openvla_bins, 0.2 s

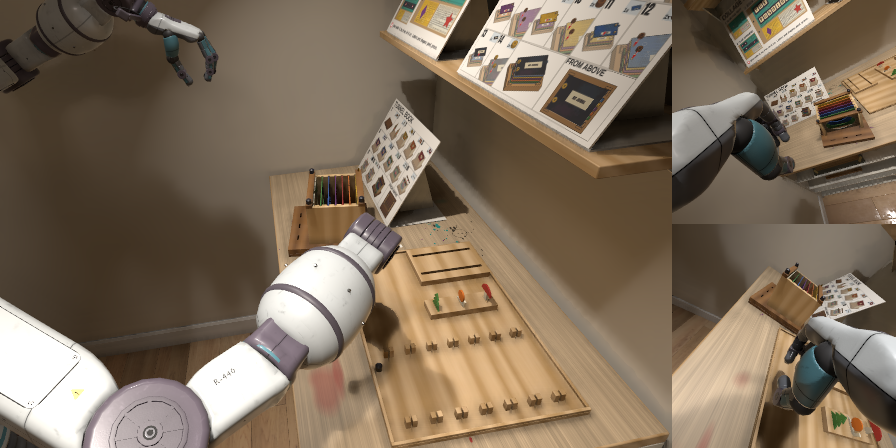R 47 143 982, 5 80 60, -3 -60 80, 12, tips 24 35 134, 26 82 135, 9 54 93. L -371 -397 1173, 15 81 57, -93 31 -19, 30, tips 21 -33 153, 30 -83 155, 6 -83 155. Base. Camera 746, -5 -84 -54

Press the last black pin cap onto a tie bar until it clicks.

139 162 102 128 120 124 26 128 128 128 128 128 128 128 128 128 128 128 128 128 128 128 64 128 128 128 128 128 128 128 128 128 128 128 128
